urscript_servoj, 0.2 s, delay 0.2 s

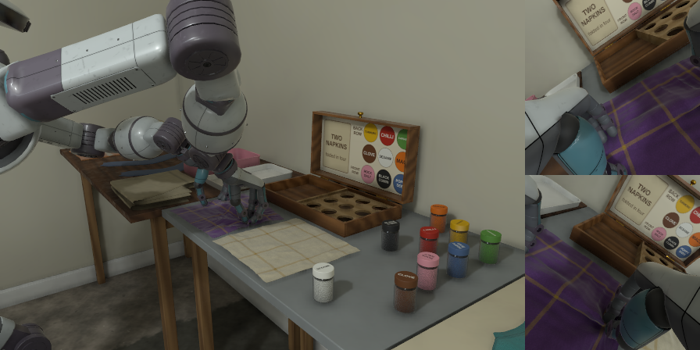R joints -31 134 36 122 41 -49 102, 690 -217 19, 0 0 -100, 100 -5 0, 0, tips 21 52 151, 31 65 153, 6 66 153. L joints 92 32 -74 115 32 -89 73, 699 -9 20, 0 -1 -100, -100 4 0, 46, tips 21 -25 153, 30 -91 155, 6 -91 154. Torso joints 378. Base. Camera 23 -1224 497, 56 78 -28, 81 -59 -4
servoj([-0.5494, 2.3401, 0.6283, 2.1281, 0.7153, -0.8548, 1.7790]) # right
rq_move(255) # right
set_thumb([0.021, 0.052, 0.151]) # right
set_index([0.031, 0.065, 0.153]) # right
set_middle([0.006, 0.066, 0.153]) # right
servoj([1.6065, 0.5640, -1.2898, 2.0092, 0.5565, -1.5460, 1.2668]) # left
rq_move(157) # left
set_thumb([0.021, -0.025, 0.153]) # left
set_index([0.030, -0.091, 0.155]) # left
set_middle([0.006, -0.091, 0.154]) # left
set_torso([0.378])
set_base([0.000, 0.000, 0.0000])

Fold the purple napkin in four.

servoj([-0.5525, 2.3421, 0.6282, 2.1251, 0.7151, -0.8538, 1.7794]) # right
set_thumb([0.025, 0.076, 0.140]) # right
set_index([0.029, 0.049, 0.146]) # right
set_middle([0.006, 0.061, 0.150]) # right
servoj([1.6020, 0.5635, -1.2919, 2.0048, 0.5526, -1.5410, 1.2662]) # left
rq_move(171) # left
set_thumb([0.022, -0.031, 0.152]) # left
set_index([0.030, -0.087, 0.154]) # left
set_middle([0.006, -0.089, 0.154]) # left
